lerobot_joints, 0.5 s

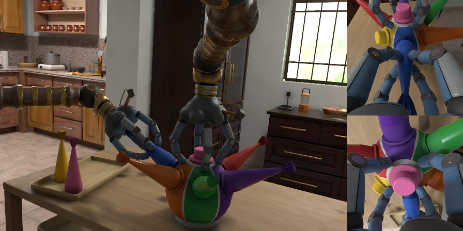R joints 11 67 -99 71 70 -75 -93, 697 58 180, 0 0 -100, -92 38 0, 80, tips 0 -50 179, 50 -2 178, 0 50 179, -51 -1 179. L joints -65 -21 66 99 77 -61 59, 604 200 176, 49 -73 -47, -45 -68 58, 30, tips 0 24 178, 24 0 179, 0 -26 178, -26 0 178. Torso joints 592. Camera 227 -653 466, 46 87 -19, 89 -46 6
{"right_j1.pos": 11.4, "right_j2.pos": 66.6, "right_j3.pos": -98.9, "right_j4.pos": 71.1, "right_j5.pos": 69.8, "right_j6.pos": -74.8, "right_j7.pos": -93.0, "right_grip.pos": 41, "right_thumb_x.pos": 0.0, "right_thumb_y.pos": -50.2, "right_thumb_z.pos": 178.9, "right_index_x.pos": 50.4, "right_index_y.pos": -1.8, "right_index_z.pos": 178.2, "right_middle_x.pos": 0.4, "right_middle_y.pos": 49.7, "right_middle_z.pos": 178.9, "right_ring_x.pos": -50.9, "right_ring_y.pos": -0.7, "right_ring_z.pos": 178.9, "left_j1.pos": -64.6, "left_j2.pos": -21.5, "left_j3.pos": 66.3, "left_j4.pos": 99.3, "left_j5.pos": 76.8, "left_j6.pos": -60.6, "left_j7.pos": 58.9, "left_grip.pos": 16, "left_thumb_x.pos": 0.0, "left_thumb_y.pos": 23.9, "left_thumb_z.pos": 178.3, "left_index_x.pos": 24.0, "left_index_y.pos": -0.3, "left_index_z.pos": 179.0, "left_middle_x.pos": -0.1, "left_middle_y.pos": -26.1, "left_middle_z.pos": 177.9, "left_ring_x.pos": -25.5, "left_ring_y.pos": -0.3, "left_ring_z.pos": 178.3, "t1.pos": 592.2}

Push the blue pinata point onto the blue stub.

{"right_j1.pos": 10.8, "right_j2.pos": 65.8, "right_j3.pos": -99.1, "right_j4.pos": 70.5, "right_j5.pos": 69.3, "right_j6.pos": -74.0, "right_j7.pos": -92.9, "right_grip.pos": 41, "right_thumb_x.pos": 0.0, "right_thumb_y.pos": -50.0, "right_thumb_z.pos": 178.5, "right_index_x.pos": 49.3, "right_index_y.pos": 1.2, "right_index_z.pos": 179.4, "right_middle_x.pos": 0.2, "right_middle_y.pos": 50.2, "right_middle_z.pos": 179.0, "right_ring_x.pos": -49.9, "right_ring_y.pos": 0.3, "right_ring_z.pos": 179.0, "left_j1.pos": -66.8, "left_j2.pos": -19.4, "left_j3.pos": 67.7, "left_j4.pos": 97.8, "left_j5.pos": 75.2, "left_j6.pos": -60.7, "left_j7.pos": 58.7, "left_grip.pos": 8, "left_thumb_x.pos": 0.0, "left_thumb_y.pos": 11.3, "left_thumb_z.pos": 171.7, "left_index_x.pos": 4.2, "left_index_y.pos": -0.1, "left_index_z.pos": 168.3, "left_middle_x.pos": 0.0, "left_middle_y.pos": -8.8, "left_middle_z.pos": 168.5, "left_ring_x.pos": -7.4, "left_ring_y.pos": 1.4, "left_ring_z.pos": 169.3, "t1.pos": 590.9}
